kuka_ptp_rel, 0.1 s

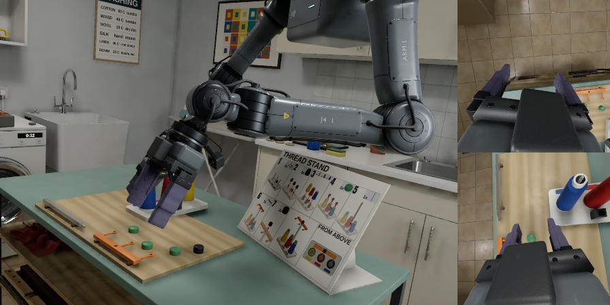R joints 31 21 -84 77 5 -84 119, 458 -157 937, 44 -48 -76, -74 -67 -2, 56. L joints -17 10 -1 114 11 -71 18, 428 333 1050, 44 18 -88, 39 -92 0, 94. Torso joints 705. Base. Camera 419 978 1280, -18 -97 -19, -98 16 10

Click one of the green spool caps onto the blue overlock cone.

R: PTP_REL {A1 -1.71, A2 -2.91, A3 4.69, A4 -4.80, A5 -1.63, A6 3.31, A7 -1.52}
